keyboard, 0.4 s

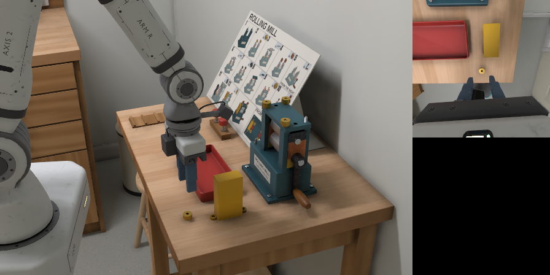R -55 602 883, 1 100 0, 39 0 -92, 36. Base. Camera 1551, -1 49 87, 100 3 0

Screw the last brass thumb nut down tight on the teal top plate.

> a2 f49 s2 q8
